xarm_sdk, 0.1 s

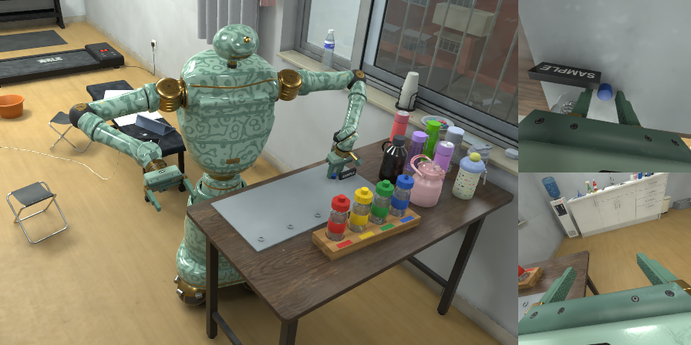R 558 -311 976, 92 25 -30, 26 -97 -1, 110. L 272 416 776, -20 -4 -98, 21 -98 0, 40. Base. Camera 1729 -513 1840, -78 31 -54, 34 94 6
right.set_servo_cartesian([557.8, -310.6, 976.0, -178.2, -72.8, 13.3])
right.set_gripper_position(850)
left.set_servo_cartesian([272.4, 415.7, 776.3, -180.0, 11.8, 12.4])
left.set_gripper_position(313)
base.move(0.0, 0.0, 0.0)

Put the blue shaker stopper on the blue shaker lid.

right.set_servo_cartesian([557.8, -310.7, 976.0, -178.2, -72.8, 13.3])
left.set_servo_cartesian([272.7, 415.7, 776.0, -179.9, 11.7, 12.4])
left.set_gripper_position(4)
